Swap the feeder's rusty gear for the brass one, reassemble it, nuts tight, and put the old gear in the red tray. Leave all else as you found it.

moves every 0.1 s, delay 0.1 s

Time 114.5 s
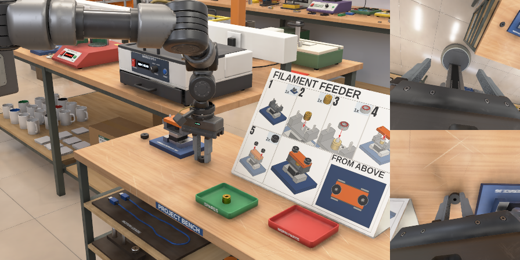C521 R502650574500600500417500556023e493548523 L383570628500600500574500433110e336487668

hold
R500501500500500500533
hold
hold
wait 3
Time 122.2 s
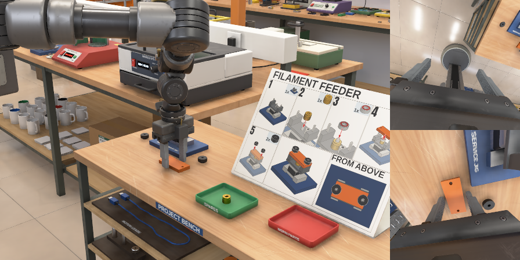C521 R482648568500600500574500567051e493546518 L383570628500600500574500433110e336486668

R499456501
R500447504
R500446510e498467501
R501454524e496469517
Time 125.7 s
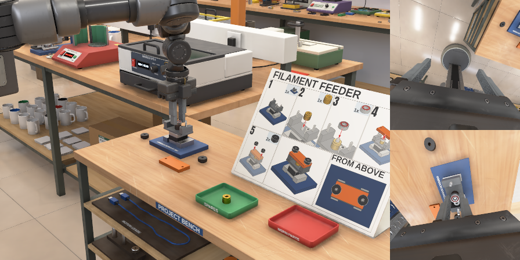C521 R484631602500600500574500567021e486536546 L383570628500600500574500433110e336487668

R497472498
R489472490
R476479478
R465492468
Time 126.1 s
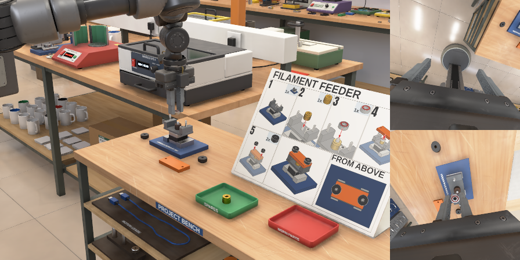C521 R480621598500600500574500567021e487530542 L383570628500600500574500433110e336487667

R460502463
R463516466e505509486
R471532474
R481545484
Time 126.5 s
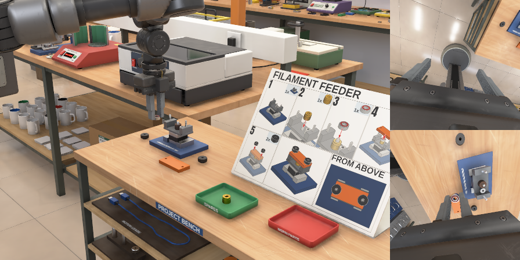C521 R468624587500600500574499567021e489531536 L383570627500600500574500433110e336487667

R491553493
R497550498
R500542499
R500530499
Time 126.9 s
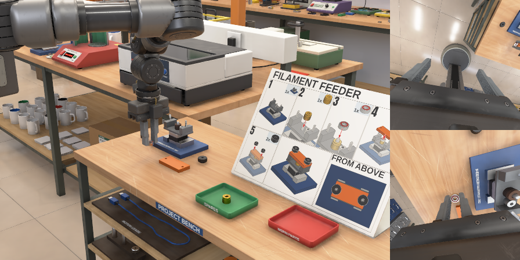C521 R464643584499600500574501567021e490543537 L383570628500600500574500433110e336487667

R500521499e498512504
R500512500
hold
hold
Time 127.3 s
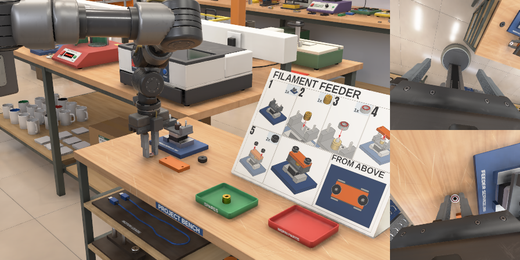C521 R464650584500600500574500567021e489549538 L383570628500600500574500433110e336487668

hold
R500500500500500500515
hold
hold
hold
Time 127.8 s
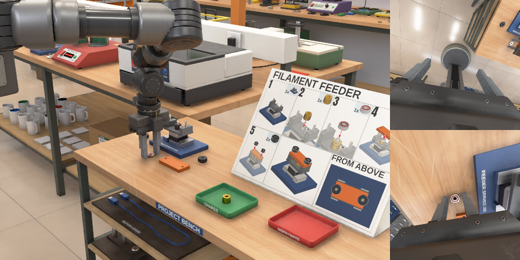C521 R465650584500600500574500567036e489549538 L383570628500600500574500433110e336487668

R500495500
R500486500
R500472501
R499457500
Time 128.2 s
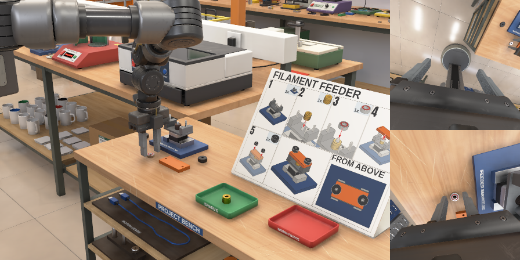C521 R465646584500600500574500567036e490546538 L383570628500600500574500433110e336487668

R502447503
R506442505
R516450515e498464499
R529465526e495472508
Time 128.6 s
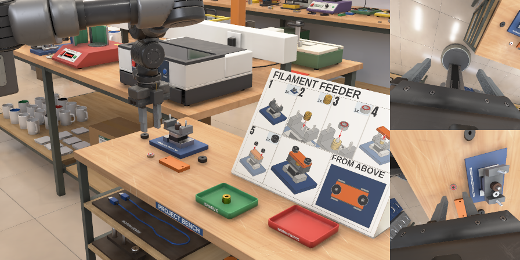C521 R467625586500600501574500567036e490533535 L383570628500600500574500433110e336487668

R539482535
R542494538
R535503531
R522510519
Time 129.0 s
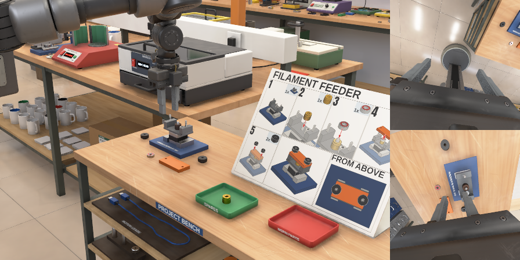C521 R480621598499600500574501567036e488529541 L383570628500600500574500433110e336487667

R511511509
hold
R501502501
hold
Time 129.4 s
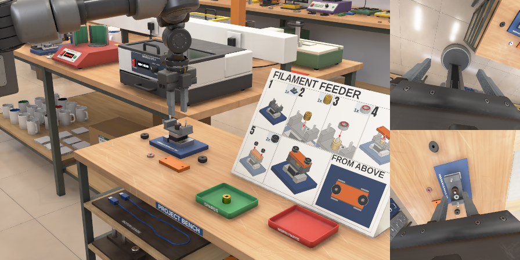C521 R484624601500600500574500567036e486531545 L383570628500600500574500433110e336487667

hold
R500507500
R500514500
R500521499
R500522500
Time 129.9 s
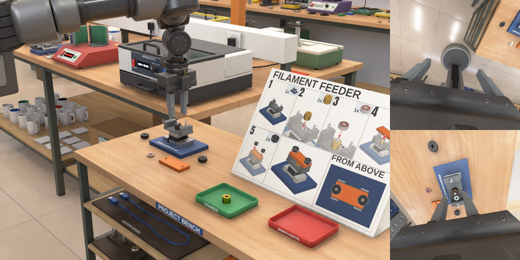C521 R484627602500600500574500567036e486534546 L383570628500600500574500433110e336487667

R500521500
R500516500
R500510500
hold
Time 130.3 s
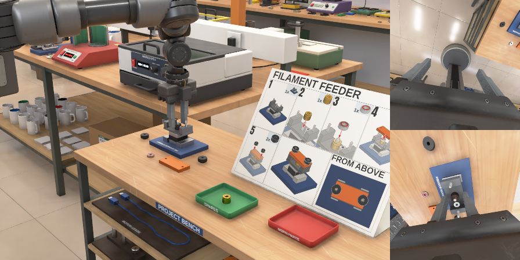C521 R484634602500600500574500567036e486539547 L383570628500600500574500433110e336487668

hold
hold
R499499500500500499464
hold
hold
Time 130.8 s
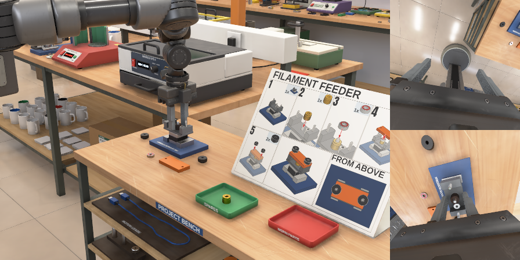C521 R484635602500600500574500567035e486539547 L383570628500600500574500433110e336487667

R500500499
R500499499
R500494500
R500488500
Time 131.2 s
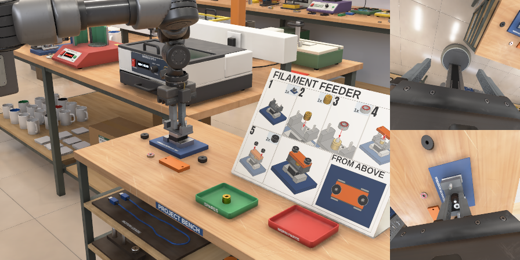C521 R484635602501600500574499567018e486539547 L383570628500600500574500433110e336487667

R500483500
R500481499
R500475499e500481496
R502470496
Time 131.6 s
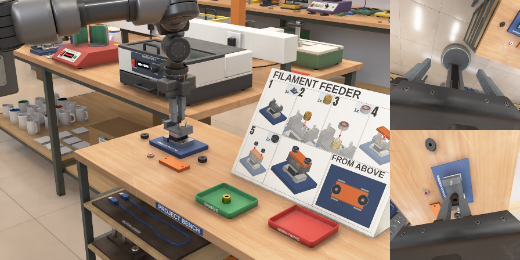C521 R484629601501600500574500567018e486536546 L383570628500600500574500433110e336487668

R510473483
R519483467
R526495454500500501500
R530503449
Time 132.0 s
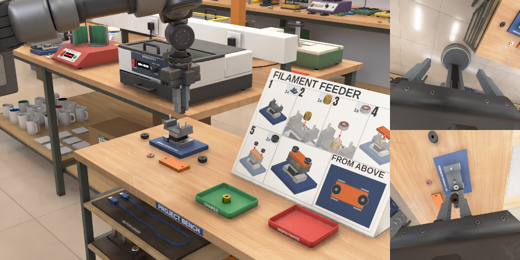C521 R488620594501600500574499567018e488529539 L382570628500600500574499433110e336487668

R531507448e510502451
R530507449e507501453
R529506449e505503453
R530506448e503505453
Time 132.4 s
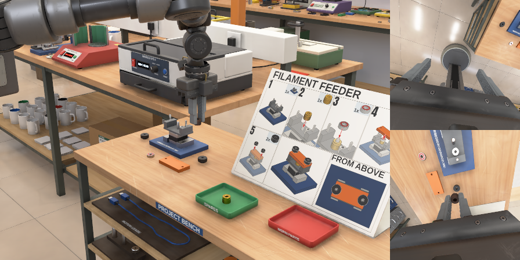C521 R500622574500600500574500567018e492529521 L383570628500600500574500433110e336487668

R530506448e501505456
R531507448e499505459
R530507449e497503460
R530507449
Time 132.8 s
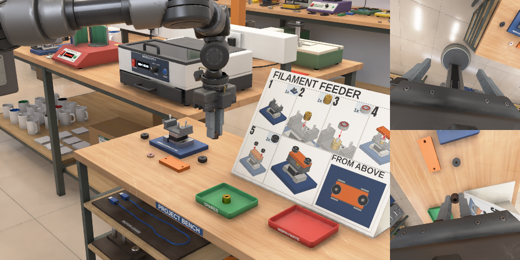C521 R513625552500600500574500567018e492532500 L383570628500600500574500433110e336487668

R529506449
R530505449
R530506448
R531507448
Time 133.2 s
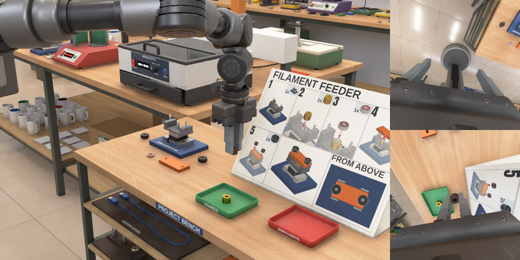C521 R524627533500600500574500567018e491534488 L383570628500600500574500433110e336487667

R530507449
R530507449
R530506449
R530506448
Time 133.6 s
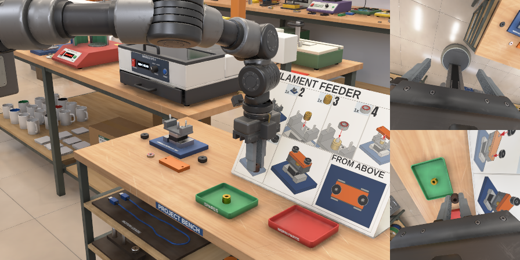C521 R534630516500600500574500567018e489536483 L383570628500600500574500433110e336487667

R530506449
R530509449
R528518453e506523516
R524527462e506532525
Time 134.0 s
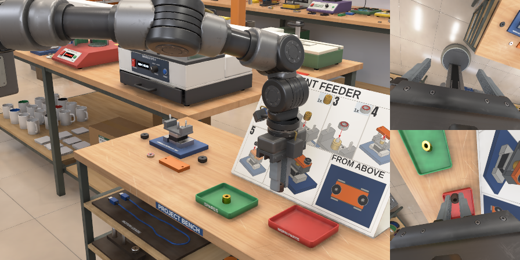C521 R545633497499600501574500567018e489540482 L383570628500600500574500433110e336487667

R514534477e504535524
R506534491
R500528499
R499519501
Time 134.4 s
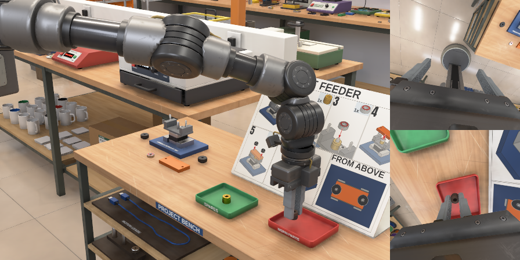C521 R550645489500600500574500567018e491551491 L383570628500600500574500433110e336486668

hold
R500503500
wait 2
R500500500500500500518
hold
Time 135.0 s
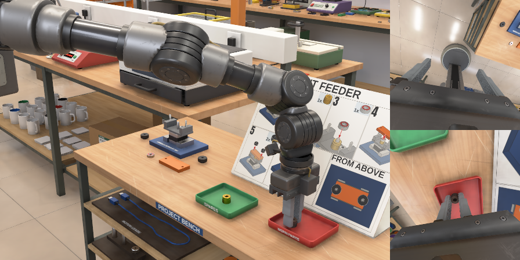C521 R550648489500600500574500567018e491555493 L383570628500600500574500433110e336487668

hold
hold
R499499500
R499492500
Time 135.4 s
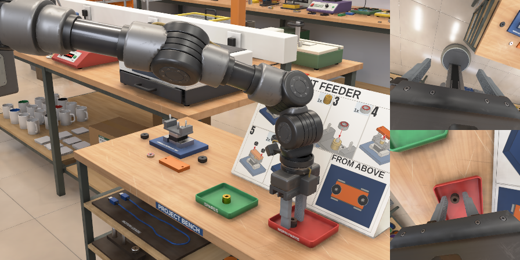C521 R550648489500600500574500567036e491555493 L383570628500600500574500433110e336487668

R498483501
R492474506
R481470514
R469476523
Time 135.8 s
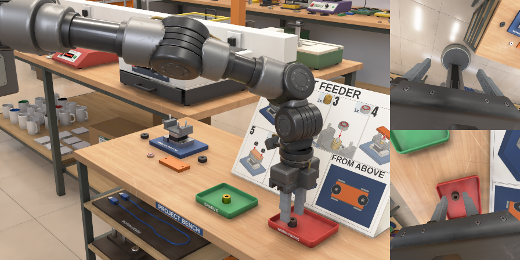C521 R549644489500600500574500567036e491551489 L383570628500600500574500433110e336487668

R460486529
R456495533
R455497535
R454498535
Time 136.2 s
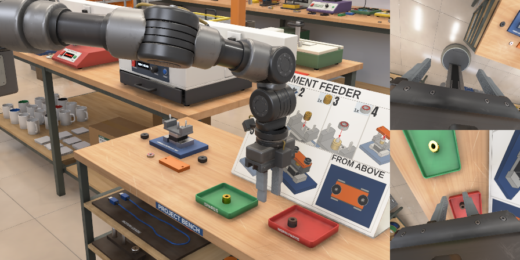C521 R534637501501600500574499567036e485544472 L383570628500600500574500433110e336487668

R454499535
R459503530e499499497
R466508525e501499502
R479513515
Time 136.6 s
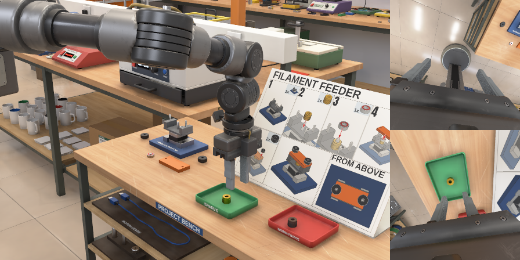C521 R520636512501600500574499567036e484544469 L383570628500600500574500433110e336486668

R491515507
R498511501
hold
hold
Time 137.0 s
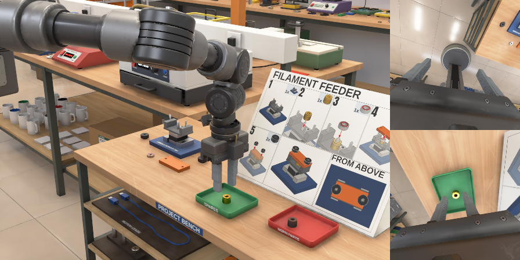C521 R515641516500600500574500567036e485544471 L383570628500600500574500433110e336487668

hold
hold
R502507498
R504515497
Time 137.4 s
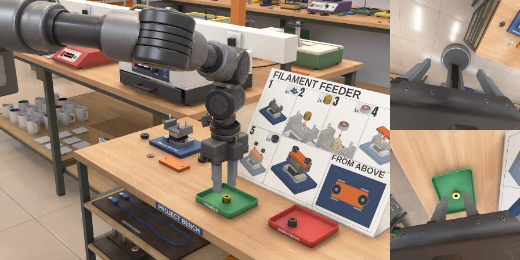C521 R515641516500600500574500567036e485544471 L383570628500600500574500433110e336487668

R503519497
R501517499
R500510500
hold
